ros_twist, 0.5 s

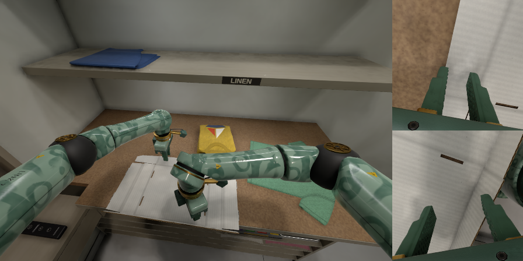R 364 42 82, 3 0 -100, -87 -49 -3, 58. L 604 191 31, 0 1 -100, -100 4 0, 25. Base. Head 6 40. Camera 151 9 582, 76 7 -65, 10 -100 0

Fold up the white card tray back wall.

right_twist: {linear: {x: -0.033, y: -0.003, z: -0.001}, angular: {x: 0.06, y: -0.22, z: -0.48}}
right_gripper: {position: 0.054}
left_twist: {linear: {x: 0.000, y: 0.001, z: -0.007}, angular: {x: 0.00, y: 0.01, z: -0.01}}
left_gripper: {position: 0.010}
cmd_vel: {linear: {x: 0.000, y: 0.000}, angular: {z: 0.000}}
head: {pan: 0.00, tilt: 0.00}
